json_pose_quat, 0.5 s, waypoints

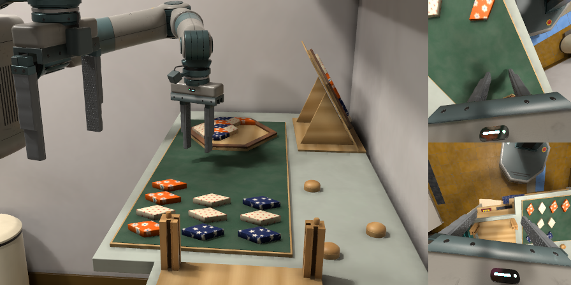R 475 -217 263, 0 0 -100, 0 100 0, 128. L 436 354 60, 0 1 -100, -99 12 0, 52. Base. Camera 940 -812 500, -35 88 -32, 93 37 0
{"right": {"position": [0.475, -0.217, 0.263], "rotation": [0.002, 0.000, -1.000, 0.000], "gripper": 0.128}, "left": {"position": [0.436, 0.354, 0.060], "rotation": [0.002, -0.664, 0.748, 0.002], "gripper": 0.052}, "base": [0.000, 0.000, 0.000]}

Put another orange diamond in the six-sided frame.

{"right": {"position": [0.475, -0.218, 0.263]}, "left": {"position": [0.436, 0.183, 0.053], "rotation": [0.002, -0.405, 0.914, 0.001]}}
